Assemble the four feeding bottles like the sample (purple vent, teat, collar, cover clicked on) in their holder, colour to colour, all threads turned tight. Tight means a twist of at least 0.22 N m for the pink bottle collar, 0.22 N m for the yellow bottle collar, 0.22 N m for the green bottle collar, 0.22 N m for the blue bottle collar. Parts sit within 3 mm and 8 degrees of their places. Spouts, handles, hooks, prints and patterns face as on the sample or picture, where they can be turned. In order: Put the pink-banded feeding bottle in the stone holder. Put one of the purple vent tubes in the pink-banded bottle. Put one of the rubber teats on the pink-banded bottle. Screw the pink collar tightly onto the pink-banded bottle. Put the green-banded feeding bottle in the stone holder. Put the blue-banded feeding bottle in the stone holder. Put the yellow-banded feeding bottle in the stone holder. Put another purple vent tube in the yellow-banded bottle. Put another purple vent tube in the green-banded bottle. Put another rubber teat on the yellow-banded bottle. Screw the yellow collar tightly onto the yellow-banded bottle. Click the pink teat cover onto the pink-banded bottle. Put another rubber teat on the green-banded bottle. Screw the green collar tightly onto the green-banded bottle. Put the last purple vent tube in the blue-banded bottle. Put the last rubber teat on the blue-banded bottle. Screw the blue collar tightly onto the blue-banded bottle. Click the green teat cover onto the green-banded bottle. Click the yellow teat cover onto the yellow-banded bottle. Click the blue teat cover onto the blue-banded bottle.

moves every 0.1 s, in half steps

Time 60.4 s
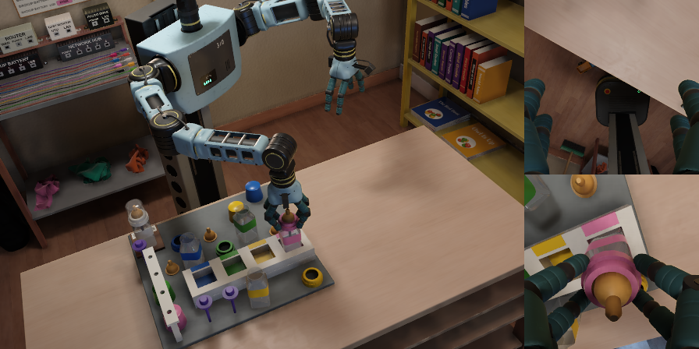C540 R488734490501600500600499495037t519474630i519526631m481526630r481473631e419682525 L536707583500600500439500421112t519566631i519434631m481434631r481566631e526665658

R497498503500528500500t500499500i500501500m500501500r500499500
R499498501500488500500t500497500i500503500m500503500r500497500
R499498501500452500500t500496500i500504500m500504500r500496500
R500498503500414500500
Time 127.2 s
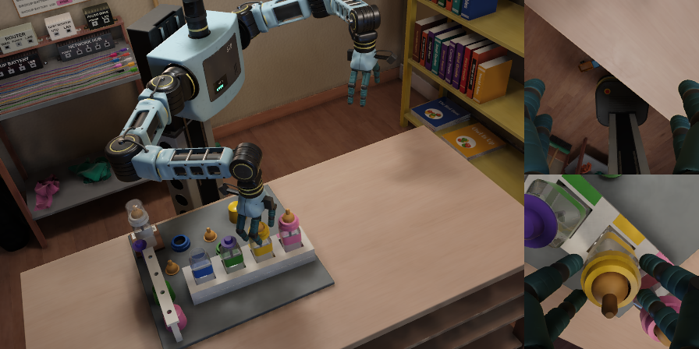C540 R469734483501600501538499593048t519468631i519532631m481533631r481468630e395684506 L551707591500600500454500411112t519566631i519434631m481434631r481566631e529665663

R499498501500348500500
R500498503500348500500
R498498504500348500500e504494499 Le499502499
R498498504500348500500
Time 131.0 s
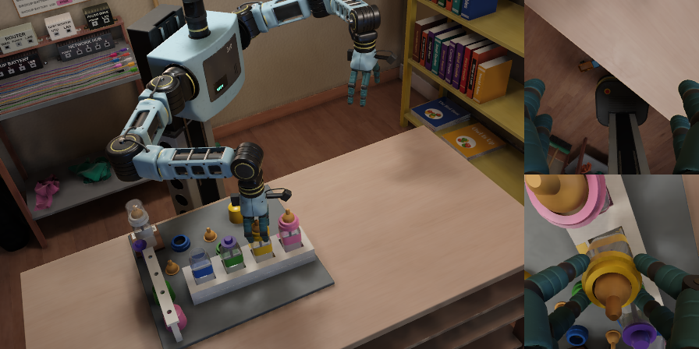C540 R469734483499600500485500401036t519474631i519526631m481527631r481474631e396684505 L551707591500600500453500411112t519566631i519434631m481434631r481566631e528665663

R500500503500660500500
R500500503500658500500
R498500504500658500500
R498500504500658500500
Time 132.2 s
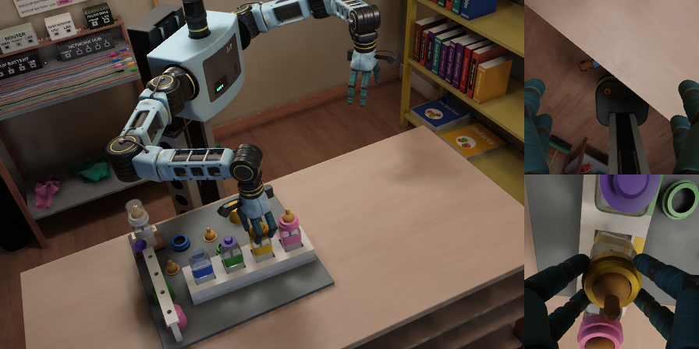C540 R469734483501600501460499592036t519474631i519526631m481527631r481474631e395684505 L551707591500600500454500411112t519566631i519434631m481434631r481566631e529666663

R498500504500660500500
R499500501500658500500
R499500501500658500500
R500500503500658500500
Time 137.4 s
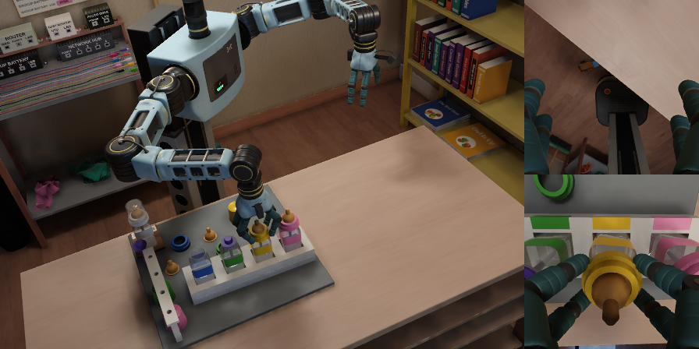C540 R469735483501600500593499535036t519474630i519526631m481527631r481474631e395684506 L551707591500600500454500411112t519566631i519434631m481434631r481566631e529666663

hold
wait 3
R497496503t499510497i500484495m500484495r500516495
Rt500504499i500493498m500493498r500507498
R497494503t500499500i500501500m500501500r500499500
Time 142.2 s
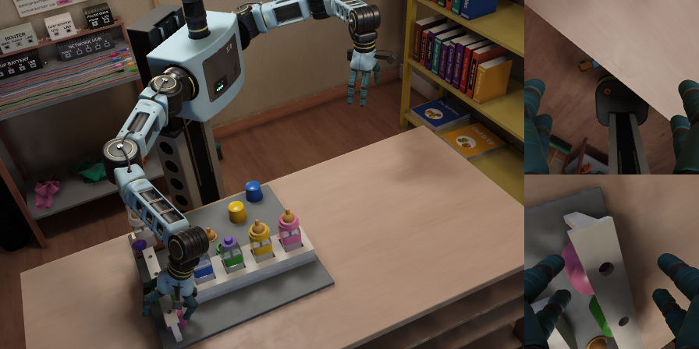C540 R412752442458590495410457489080t519452631i519548631m481548631r481452631e391687507 L551707591500600500453500411112t519566631i519434631m481434631r481566631e529666663

R498540504
R497530503
R489518502
R479508500
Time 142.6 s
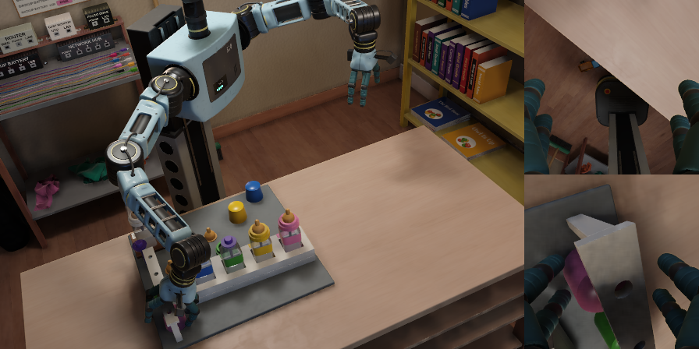C540 R411758442458590495410457489080t519452631i519548631m481548631r481452631e391689507 L551707591500600500453500411112t519566631i519434631m481434631r481566631e529666663

R473502500
R473498500
R479498500
R490494501
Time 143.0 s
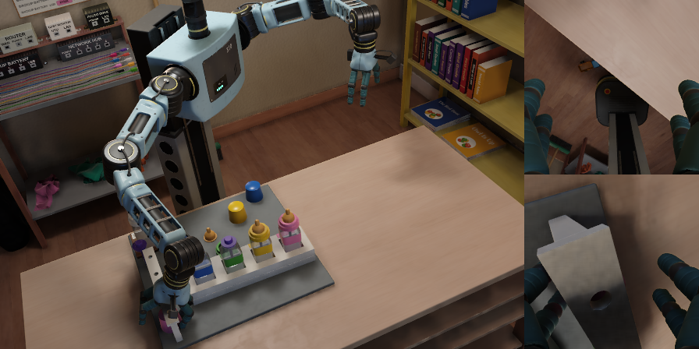C540 R407758442458591495410458489080t519452631i519548631m481548631r481452631e389688507 L551707591500600500454500411112t519566631i519434631m481434631r481566631e529666663

R508480503
R525460507
R527442506
R518432505
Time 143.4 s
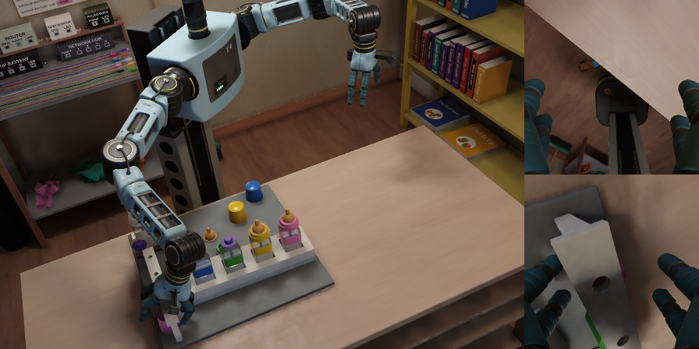C540 R410754442458591494410458489080t519452631i519548631m481548631r481452631e389688507 L551707591500600500453500411112t519566631i519434631m481434631r481566631e529666663

R507444505
hold
hold
hold
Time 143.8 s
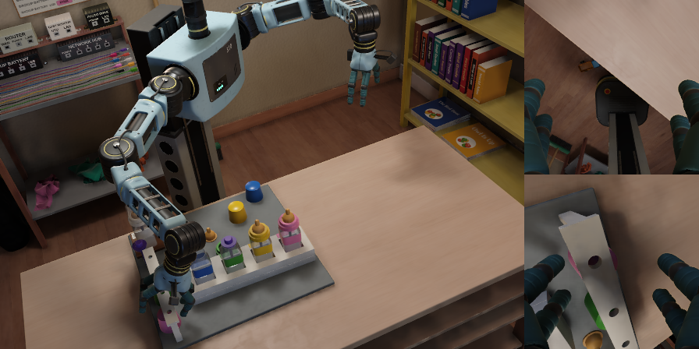C540 R411747442458591494410458489080t519452631i519548631m481548631r481452631e389686507 L551707591500600500453500411112t519566631i519434631m481434631r481566631e529666663

hold
hold
R500476503
R500452503
R498432504
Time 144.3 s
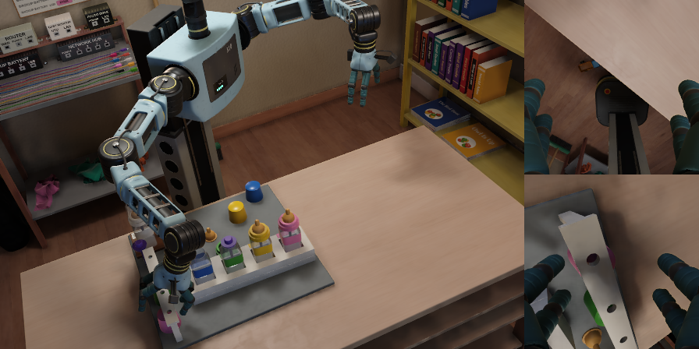C540 R411744442458591495410458489080t519452631i519548631m481548631r481452631e389686507 L551707591500600500453500411112t519566631i519434631m481434631r481566631e529666663

R497428503
R498446504
R499468501500500500500
R500486503
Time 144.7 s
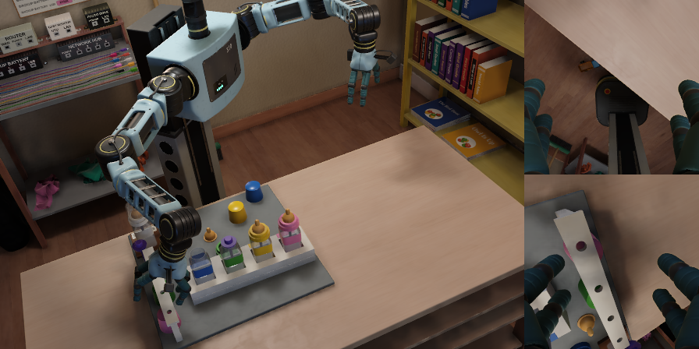C540 R410735442458591494410458489080t519452631i519548631m481548631r481452631e388685507 L551707591500600500454500411112t519566631i519434631m481434631r481566631e529666663

hold
hold
hold
B498496500
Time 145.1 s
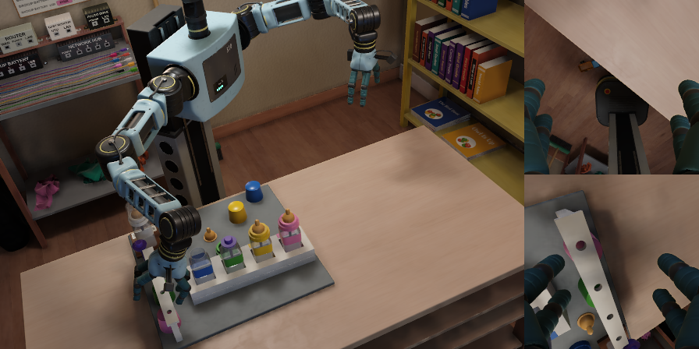C540 R411735442458591495410458489080t519452631i519548631m481548631r481452631e388685507 L551707591500600500453500411112t519566631i519434631m481434631r481566631e529666663

B494486500
R496500501 B489473500
B486467500
B487470500
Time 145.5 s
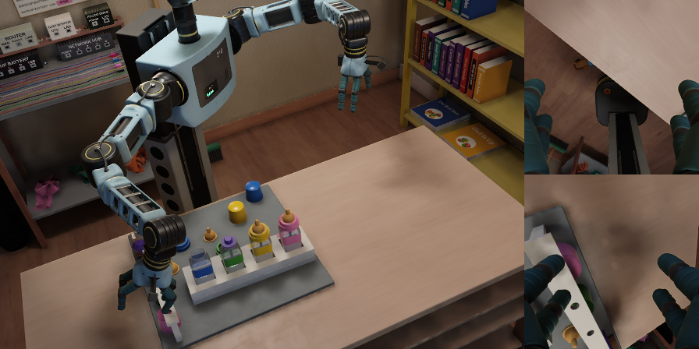C540 R401735435458591495410458489080t519452631i519548631m481548631r481452631e380685501 L541707583500600500454500411112t519566631i519434631m481434631r481566631e521666657

B492483500
hold
hold
hold
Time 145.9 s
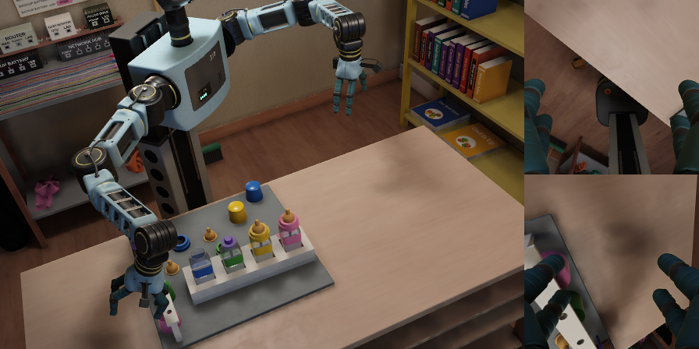C540 R400734434458590494410457489080t519452631i519548631m481548631r481452631e376685498 L541707583500600500454500411112t519566631i519434631m481434631r481566631e517667654

hold
hold
hold
hold
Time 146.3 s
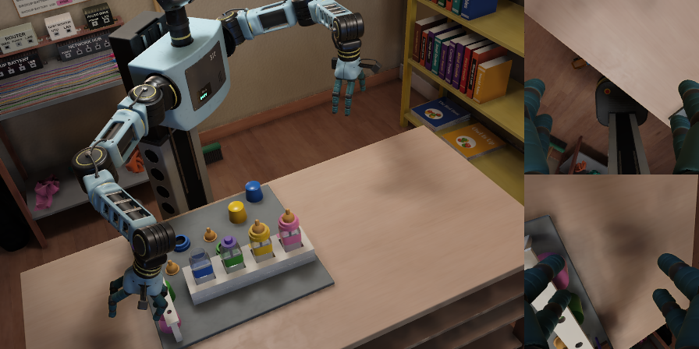C540 R398735433458591495410458489080t519452631i519548631m481548631r481452631e376685498 L539707581500600501453501412112t519566631i519434631m481434631r481566631e517666654

hold
hold
hold
hold
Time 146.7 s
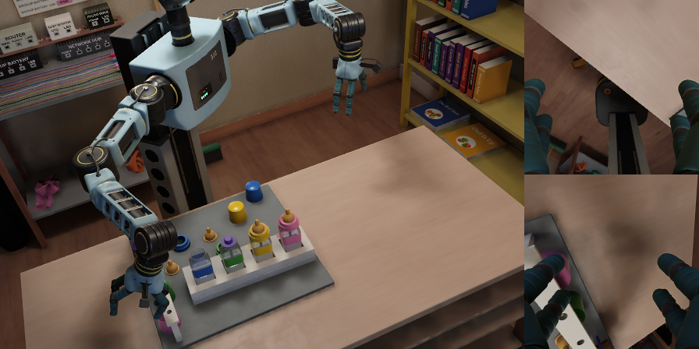C540 R399735433458591495410458489080t519452631i519548631m481548631r481452631e376685498 L540707582500600500454500411112t519566631i519434631m481434631r481566631e517666654

R497486508509526492500
R498478515515554484500
R497484521520574477500
R496502522520584471500
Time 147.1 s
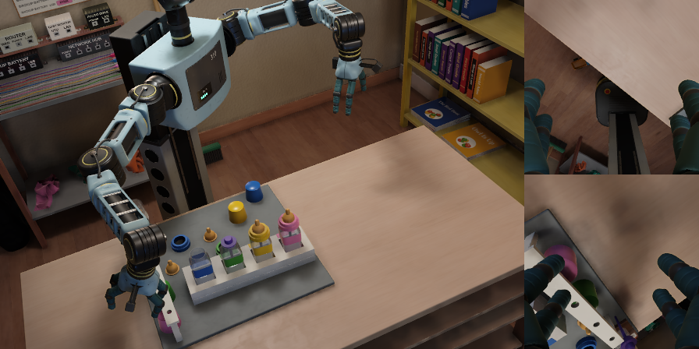C540 R399733435467594512407466511080t519452631i519548631m481548631r481452631e380685497 L540707582500600500454500411112t519566631i519434631m481434631r481566631e517666654

R493522519517586468500
R492534515516586467500
R492540509510586467500
R493542507506586465500t500507500i500494500m500494500r500507500
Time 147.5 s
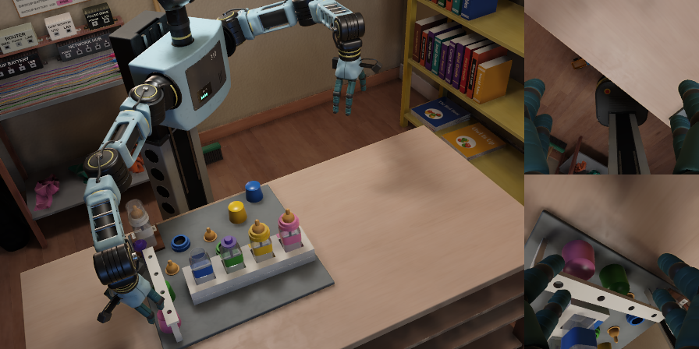C540 R399739437494595529417479551080t519452631i519548631m481548631r481452631e384686496 L539707581500600500454500411112t519566631i519434631m481434631r481566631e517666654

R493542507502588463500t500503500i500498500m500497500r500503500
R493540507499588463500t500507500i500490500m500490500r500510500
R493540507494588463500t500506500i500495500m500495500r500506500
R493538507491584465500i500495500m500495500
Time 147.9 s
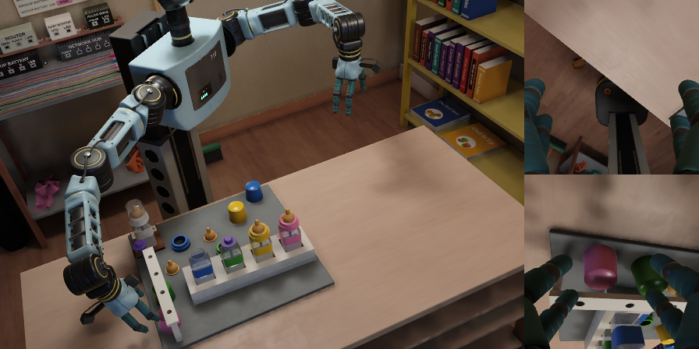C540 R399746437526594523446494584065t519460631i519541631m481540631r481460631e373686499 L539707581500600500454500411112t519566631i519434631m481434631r481566631e517666654

R494526508493564474500t500502500
Rt500506500i500490499m500489499r500510499
Rt500502500i500497500m500497500r500502500
Rt500506500i500492500m500492500r500508500
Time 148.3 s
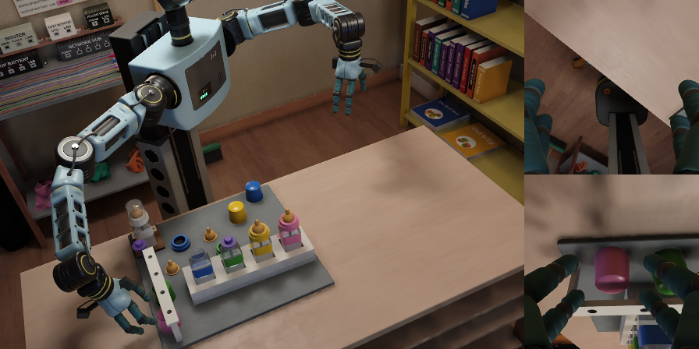C540 R398748438538591514466500594055t519464631i519535631m481535631r481465631e364681504 L539707582500600500454500411112t519566631i519434631m481434631r481566631e517666654

Rt500499500i500502500m500502500r500498500
Ri500502500
R501502504r500496500
R509520508
